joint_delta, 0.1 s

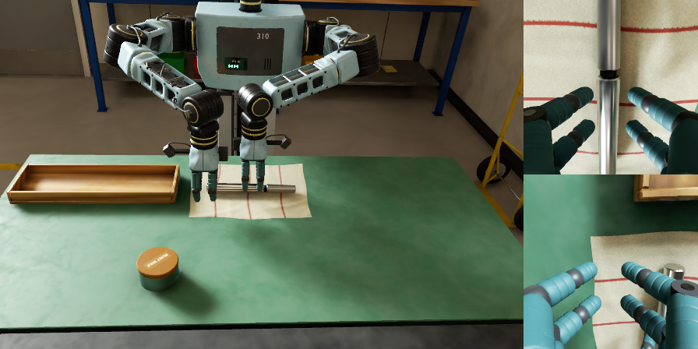R joints 102 21 -110 72 106 -79 -133, 559 -111 58, 0 0 -100, -100 1 0, 21, tips 19 -20 130, 19 18 130, -19 18 130, -19 -18 130. L joints 101 12 -108 83 -78 76 68, 482 2 40, 0 0 -100, 100 -1 0, 31, tips 19 24 131, 19 -24 131, -19 -24 131, -19 24 131. Torso joints 656. Base. Camera 1448 -42 706, -83 6 -56, 4 100 4

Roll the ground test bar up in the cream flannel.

R489496481503499527504509t500497501i500506501m500506501r500494501 L506547502472508520425499t500500500i500501500m500500499r500500500 B500500500
